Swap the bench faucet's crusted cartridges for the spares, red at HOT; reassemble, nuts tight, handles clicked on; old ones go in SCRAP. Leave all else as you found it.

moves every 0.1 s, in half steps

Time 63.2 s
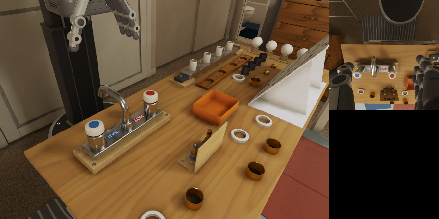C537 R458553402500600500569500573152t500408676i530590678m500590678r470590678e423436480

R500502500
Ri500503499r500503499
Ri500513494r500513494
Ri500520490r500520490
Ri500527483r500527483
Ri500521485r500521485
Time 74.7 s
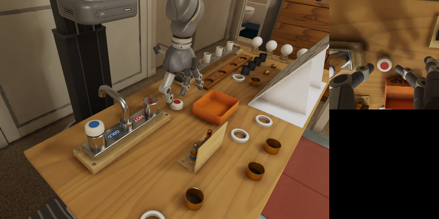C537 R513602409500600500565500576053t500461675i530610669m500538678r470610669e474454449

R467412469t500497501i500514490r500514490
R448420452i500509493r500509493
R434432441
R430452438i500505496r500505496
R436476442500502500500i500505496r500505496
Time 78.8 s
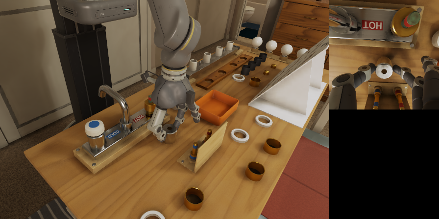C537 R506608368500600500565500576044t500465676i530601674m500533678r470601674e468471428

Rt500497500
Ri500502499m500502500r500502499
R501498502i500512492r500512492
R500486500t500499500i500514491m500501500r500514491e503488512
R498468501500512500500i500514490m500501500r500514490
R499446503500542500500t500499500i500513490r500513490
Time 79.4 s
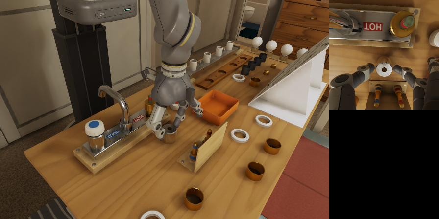C537 R506605368500600500568500573048t500463676i530614666m500535678r470614666e468469430

R496436506500568500500i500510492r500510492
R489440514500584500500
R485452523500590500500i500503497r500503497
R481460529501592502500
R478468533501592502500i500501499r500501499
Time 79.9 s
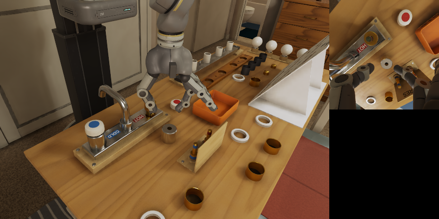C537 R503589373500600500600500503049t500462676i530624658m500535678r470624658e471457442

R477472536500592500500
R475476536500592500500
R474482537502592499500e516476548
R473490540503590501500e517480545
R472498543501590502500
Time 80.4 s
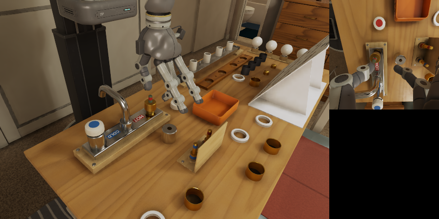C537 R496583384500600500564500423049t500462676i530625657m500535678r470625657e474450455

R474512537501588502500
R485538523500584500500
R494558510500572500500
R497564504501548502500
R500554500500522500500t500507500m500493500
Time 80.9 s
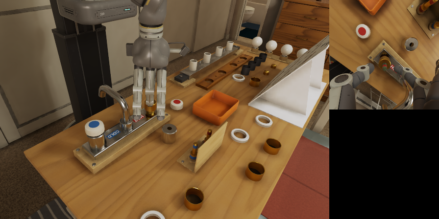C537 R492593389500600500498500400050t500462676i530624657m500535678r470624657e482454458

R500538500t500512500m500488500
R500522500500500500500t500512500m500488500
R500510500500500500500t500502499m500496499
Rt500510496i500496504m500480492r500496504
Rt500525489i500493506m500459479r500493506
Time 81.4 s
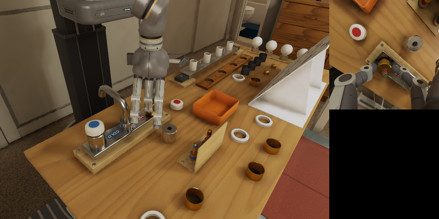C537 R492598389500600500495500400032t500472675i530624658m500527678r470624658e483457455

Rt500536482i500493506m500445466r500493506
Ri500492506m500447467r500492506
Rt500537482i500492506m500445467r500492506
Ri500492506r500492506
Ri500492505r500492505
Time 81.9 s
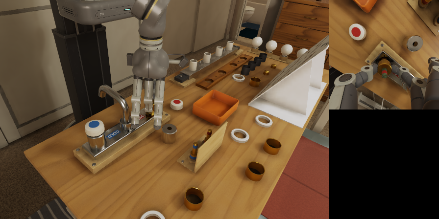C537 R492599389500600500495500400028t500474674i530612667m500526677r470612667e483457455

R501500502500482500500i500492505r500492505
R501500502500440500500
R501500502502408499500i500493504m500445466r500493504
R501500502503396501500e464486480
R501500502503392501500
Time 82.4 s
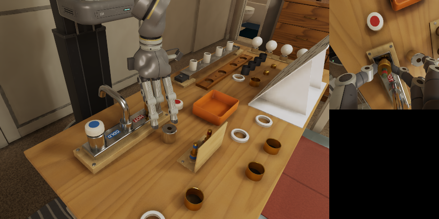C537 R491599389500600499553500415028t500474674i530601674m500526677r470601674e477454451

R501500502502392499500i500497501r500497501
R501500502502394499500
R501500502501394502500i500497501r500497501
R502500504501394502500i500496501r500496501
R502500504503394501500e468494484
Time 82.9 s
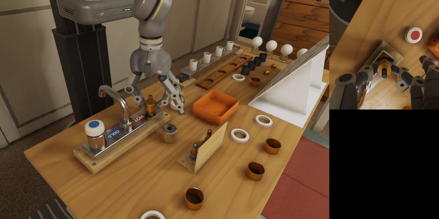C537 R491599389500600499600500492028t500474674i530597675m500526677r470597675e466452445

R502500504503394501500
R502500504500394500500
R502500504500394500500
R502500504501394502500
R500500504501394502500
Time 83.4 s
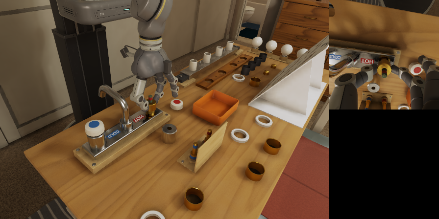C537 R492599389500600500550500587028t500473674i530594676m500525677r470594676e456452439

R500500504500394500500
R500500504500394500500
R500500504500394500500e472502489
R500502504500408500500
R500502504500442500500e472502489
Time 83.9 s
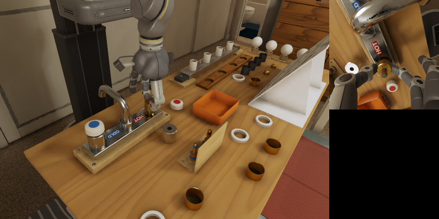C537 R492599389500600500462500592028t500473674i530594676m500525677r470594676e448454434

R500502504500470500500e469504486
R500502504500480500500e464506484
R500502504500482500500e458510483
R500502504500482500500e455514480
R498502505500482500500e451518477
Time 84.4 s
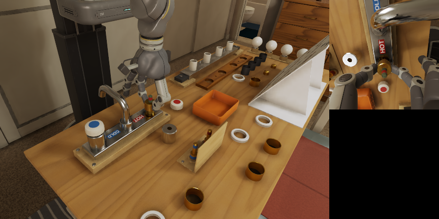C537 R492599389499600500435499576028t500473674i530594676m500525677r470594676e438457428

R498502505500482500500e446522475
R498502505502482499500e439530472
R499504507502480499500e430544465
R498508510502480499500e408574453
R500502504499486498500t500523491m500464484e407582459
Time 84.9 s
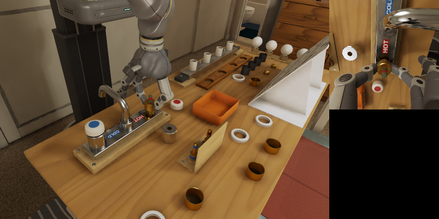C537 R492599389499600500422499562028t500473674i530594676m500525677r470594676e420470418

R499500503t500504499m500493499
R499500503t500499500m500501500e480512496
R501500502t500498500m500502500e490504498
R500500500500516500500t500498499m500503499e499494503
R498502501500554500500t500498500e528462517
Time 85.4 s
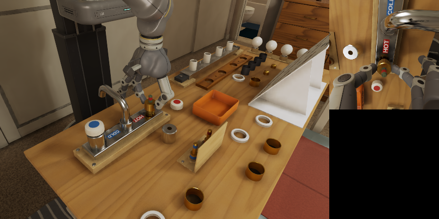C537 R492598389500600500423500564035t500470675i530594676m500528677r470594676e414476415

R499502503500586500500t500498500i500502499m500502500r500502499e561432535
R501502502500602500500e584422546
R500502500500610500500e600426554
R499500498500610500500e583444547
R499498498500606500500t500500499
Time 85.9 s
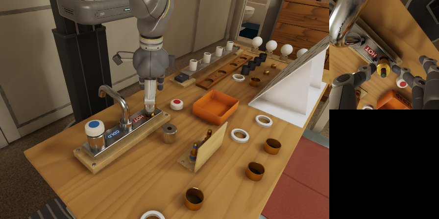C537 R492598389500600500510500600039t500468675i530596675m500530677r470596675e435458427

R499500498500606500500t500499500i500511495m500501500r500511495
R500502500500608500500i500513493r500513493
R501502502500608500500i500516491m500502501r500516491
R499502503500608500500t500498501i500515490r500515490
R500502500500610500500i500512491r500512491
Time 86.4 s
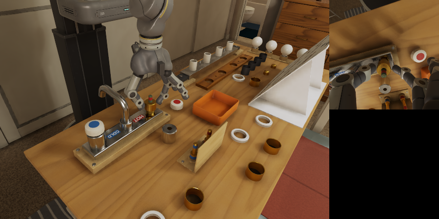C537 R492598389500600500591500541041t500467675i530614666m500532678r470614666e444454432

R500502500500612500500i500510492r500510492
R500502500500612500500i500507495r500507495
R500502500500614500500
R500502500500614500500
R501502502500614500500
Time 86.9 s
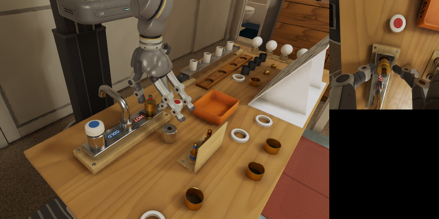C537 R492598389500600500577500437043t500465676i530624657m500532678r470624657e455452438

R501502502500614500500t500505500m500495500
R498502501500614500500
R500502500500588500500m500495500
R500502500500540500500t500505500m500495500
Rt500502500m500495499
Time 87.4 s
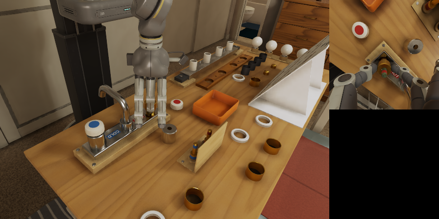C537 R492598389500600500503500400034t500470676i530624657m500528678r470624657e463452443

Rt500514495i500497502m500476491r500497502
Rt500525490i500494505m500460481r500494505
R499502503501472502500t500526489i500493506m500460480r500493506
R499500503500424500500i500492506m500461482r500492506
R498500501500394500500t500524491i500492506m500462483r500492506
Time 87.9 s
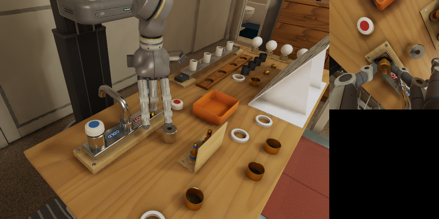C537 R492598389500600500530500405029t500473675i530617664m500525678r470617664e460452441

R498500501500386500500t500523491i500492506m500463483r500492506
R500502500501384502500i500492505r500492505
R500502500501384502500t500522492i500492505m500464484r500492505
R500500500502384499500i500493504r500493504
R500502500502386499500i500492504r500492504
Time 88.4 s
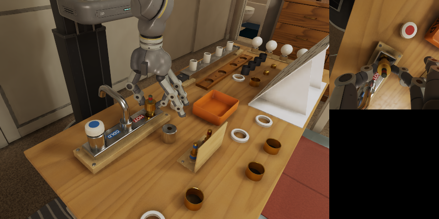C537 R492598389500600500599500486029t500472675i530605672m500525678r470605672e450453435

R500502500500388500500m500465485
R500502500500390500500i500494503r500494503
R500502500500390500500i500495502r500495502
R500502500500390500500
R501502502500392500500t500522492i500497501m500466485
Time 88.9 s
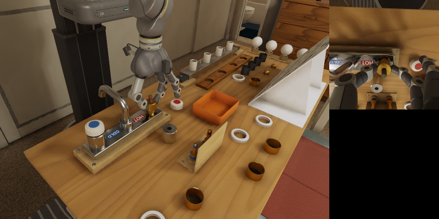C537 R492598389500600500559500581029t500472675i530595676m500525678r470595676e440456430

R501502502500394500500
R501502502500394500500e459518480
R501504502500390500500e430538465
R501504502500392500500e411558454
R501502502500406500500t500521492m500467486e417562458
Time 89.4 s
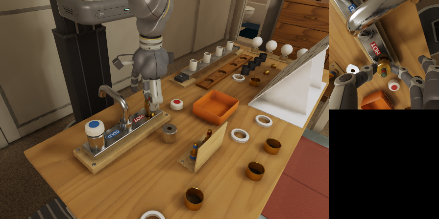C537 R491598389500600500459500591029t500472675i530594676m500525678r470595676e425465421

R501502502500422500500e431560467
R501504502500432500500t500517494m500473489e437564471
R501502502500458500500t500507498m500489497e457546481
Rt500499500m500501500
R501502502t500498500m500502500
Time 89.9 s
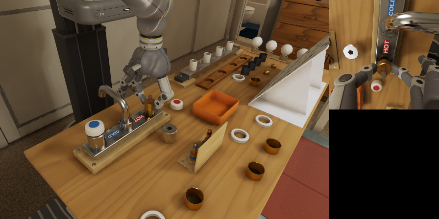C537 R492598389500600500420500560032t500471675i530594676m500527678r470595676e412478415

R501502502500506500500t500497500m500502500
R500502500500538500500t500496500m500503500
R500502500500576500500
R499502503500594500500i500506497m500503500r500505497e526464516
R499502503500600500500i500517491r500516492e558432532
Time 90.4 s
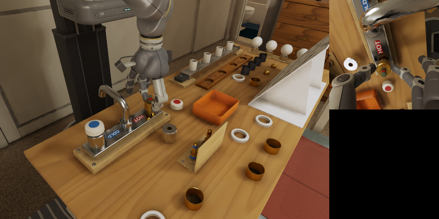C537 R491598389500600500458500591040t500467675i530595676m500531678r470596675e415474416

R501502502500604500500t500499500i500520489m500502500r500517491e582420545
R502500499500604500500i500519488r500519488e592426551
R501500497500604500500i500514490r500514489e580444546
R499500498498604501500i500509493r500511491
R498502501500604500500i500505495
